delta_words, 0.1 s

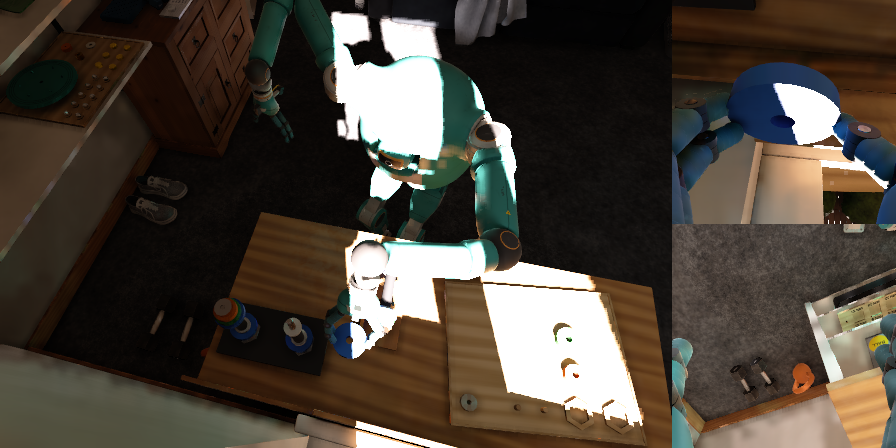R -262 991 922, -1 100 1, 82 1 -57, 126, tips 0 -75 146, 12 74 147, -12 74 147. L -3 884 183, -17 87 -46, 97 6 -25, 63, tips 0 41 145, 12 -41 147, -12 -37 146. Base. Camera 1181, -4 88 48, 100 4 0

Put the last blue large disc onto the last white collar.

R right 0 tipaway 0t500500500i500500500m500500500 L left 49 up 19 away 17 cw 6 close 15t500473494i500523496m500518497 B500500500
